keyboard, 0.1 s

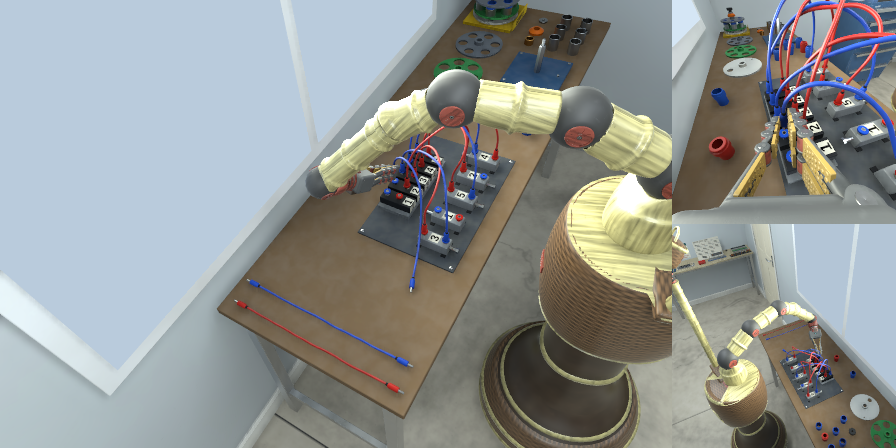R 36 1044 1018, 63 51 58, 67 0 -74, 12. Base. Camera 2012, -9 78 62, 99 11 0

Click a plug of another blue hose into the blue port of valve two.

> f1 x12
